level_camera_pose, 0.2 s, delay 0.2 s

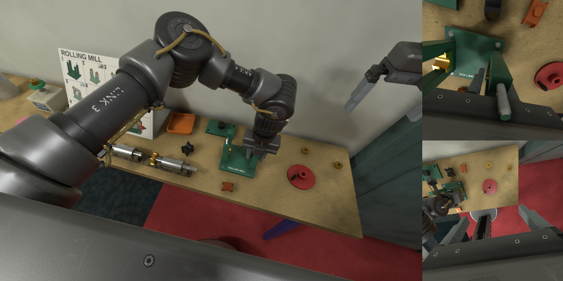R 349 258 264, 0 100 0, 98 0 -21, 110. L 158 559 331, 0 100 0, 96 0 -28, 36. Base. Head 12 54. Camera 1486, 0 81 59, 100 0 0
R587565316500600500598500479110 L540640333500600500596500472036 B500500500 E500500

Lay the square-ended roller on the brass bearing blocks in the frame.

R587564316 L540624333501600500596499472036
